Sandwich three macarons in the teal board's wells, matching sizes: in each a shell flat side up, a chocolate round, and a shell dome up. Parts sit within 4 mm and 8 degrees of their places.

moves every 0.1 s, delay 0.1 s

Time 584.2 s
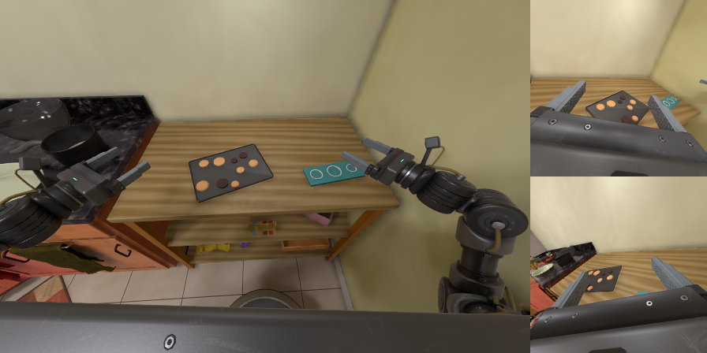C551 R569583347437507578578512562110e622625255 L417580335548507588588497452110e364608225

hold
R498503499499500500500
R489514493497498501500
R474533483492495503500
R457552470487491506500
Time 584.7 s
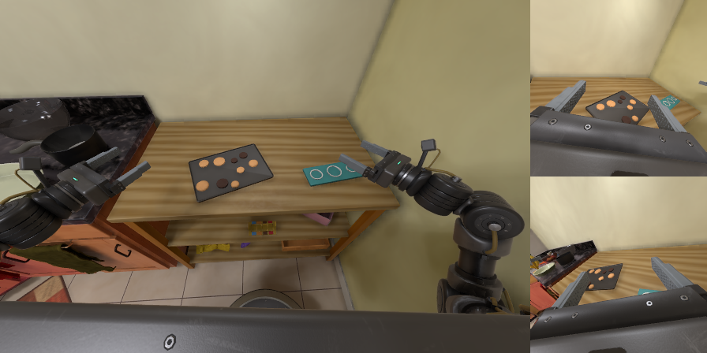C551 R566587345436509576577514563110e621626254 L417580335548507588588497452110e364608225

R444562456483489508500e473523458
R436563443481488510500e469523449
R436556436481488511500e468519446
R441544436483489511500e468514448
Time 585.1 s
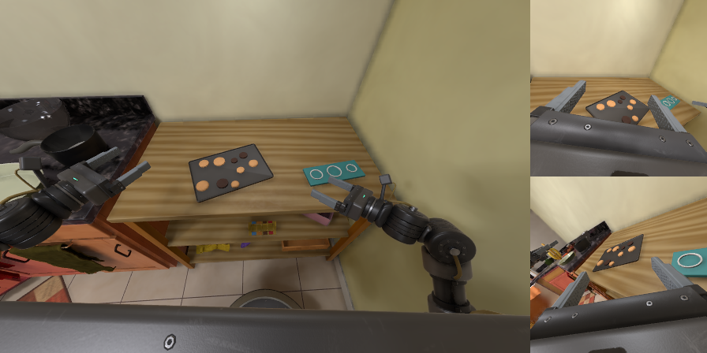C551 R544610327424516563564538567110e610635239 L417580335548507588588497452110e364607225

R452530444486491509500e473508455
R466518459490494507500e481503468
R482509478494496504500e490501484
R494503493e498500496
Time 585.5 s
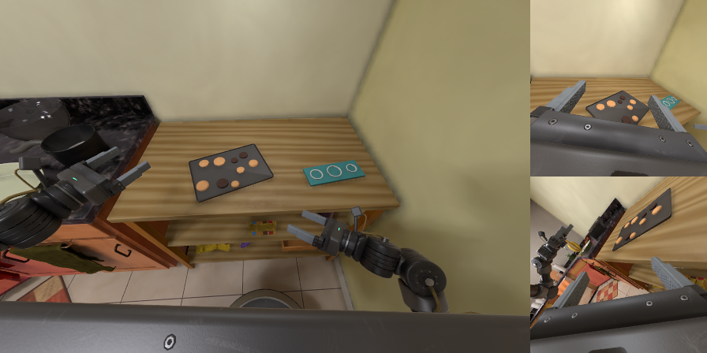C551 R526622308416517552551556565110e599639221 L417579335548507588588497452110e364607225

hold
hold
hold
R500499500
R500495500e500496500 L500495500e500495500
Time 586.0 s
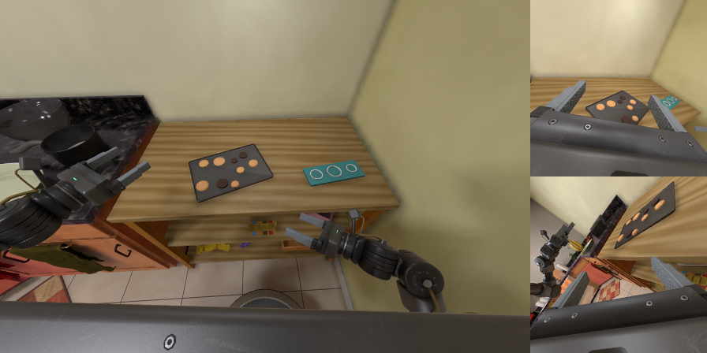C551 R526622307415517551550557565110e598639220 L417580335548507588588497452110e364608225

R500488500e500488499 L500487500e500487500
R501479500e500480500 L500479500e499479500
R501474500e502477502 L500474499e498475501
R500472500e503477503 L500472499e497474502
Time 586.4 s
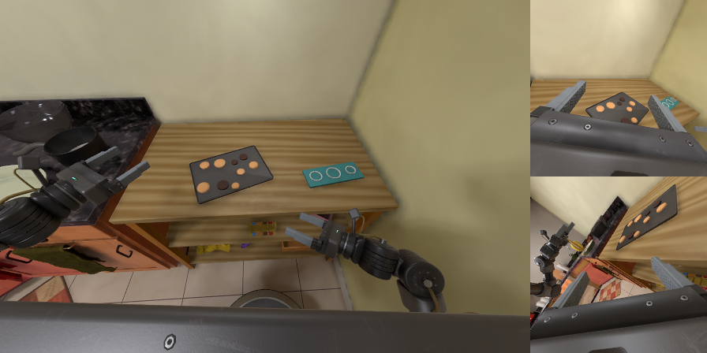C551 R526622307415517551550557565110e598639220 L417579335548507588588497452110e364607225

R500475500e502477502 L500474500e498475502
R500481500e498478497 L501481501e502480499
Re496484495 Le505489497
hold
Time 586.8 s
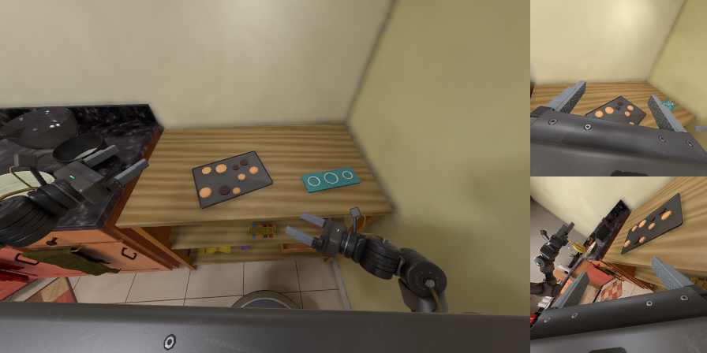C551 R526621307415517551550557565110e599639221 L417578335548507588588497452110e363606225

hold
R500499500
L500499500
hold
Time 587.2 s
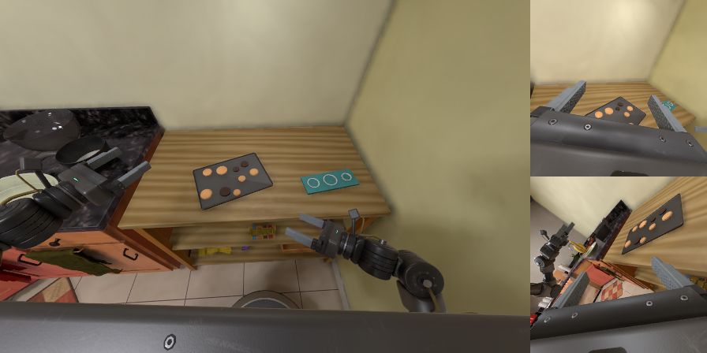C551 R526622307415517551550557565110e598639220 L418580335548507588588497452110e364608225

B501500497
B503500487
B506500471
R501500501 L501500502 B509500454
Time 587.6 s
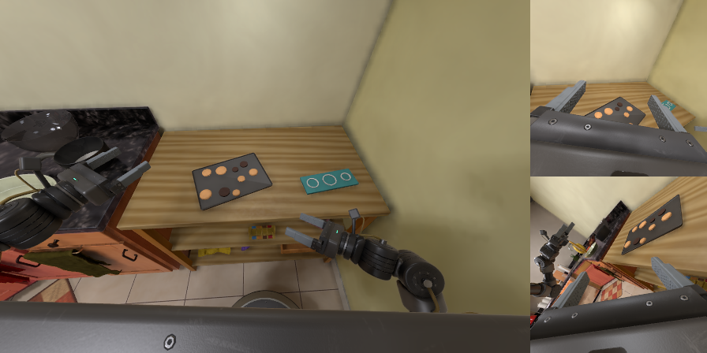C551 R526622307415517551550557565110e598639220 L418580335548507588588497452110e364607225

L502500503 B511499441
R502500501 B513499431
L502500501 B514499427
R501500500500501500500 B515499427
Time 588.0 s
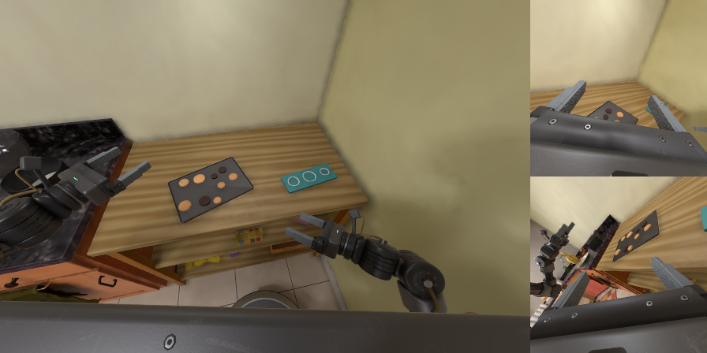C551 R526622307415517551550557565110e599639220 L418580335548507588588497452110e364607225

B514499430
B513499436
B510499448
B508500461
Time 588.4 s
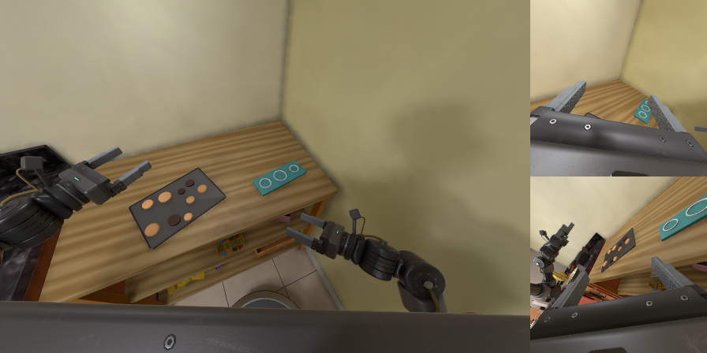C551 R526622307416517551551557564110e598639218 L418580335548507588588497452110e364608228

L499499498 B505500478
R499499499500499500500
R498499499 L498500498
hold
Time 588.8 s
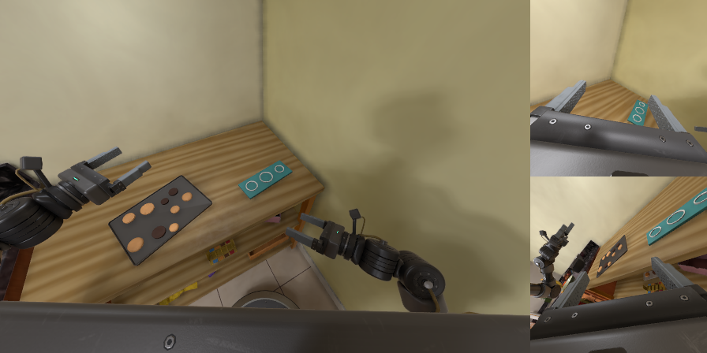C551 R526622307416517551550557565110e598639219 L418580335548507588588497452110e364607225

hold
hold
L500511502496498501500
L499522504491495502500
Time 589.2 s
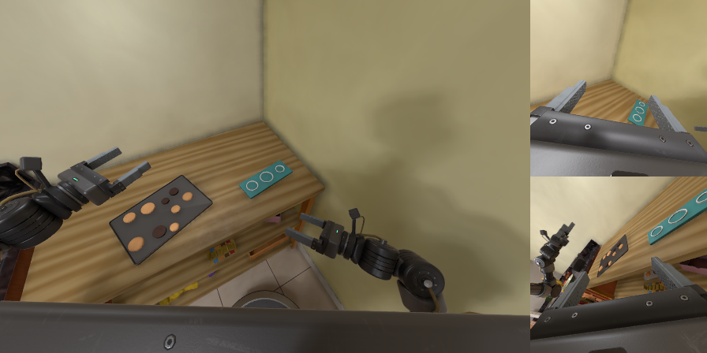C551 R526622307415517551550557565110e598639220 L418580335548507588588497452110e364608225

L499533506486493503500
L499538507484492504460
L499542507483492505460
L499543506482491505460
